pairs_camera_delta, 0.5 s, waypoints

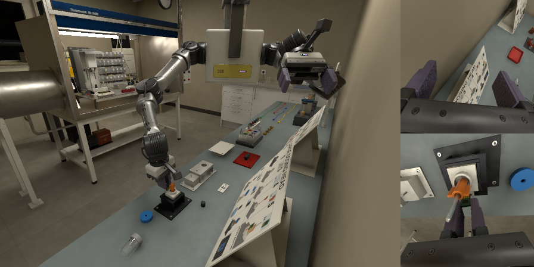R -136 186 713, 7 87 49, -57 44 -69, 15. L 267 -122 467, -10 81 -58, -99 -5 10, 94. Base. Camera 1394, 1 -92 -39

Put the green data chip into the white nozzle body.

R: position x=+3 y=+2 z=-2 rotation rx=-0.1 ry=+0.0 rz=+0.0 grip=-15 | L: position x=+0 y=+0 z=+0 | base forward=+0 left=+0 turn_left=+0.0
